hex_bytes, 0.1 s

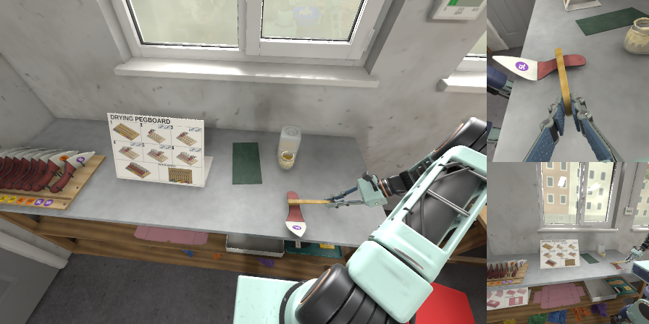R 354 715 409, -74 66 9, 4 -9 100, 13. Base. Head 6 49. Camera 761, 0 75 66, 100 0 0

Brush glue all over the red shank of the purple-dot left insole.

7F37FD8057FB7E6800EF4800800800800800
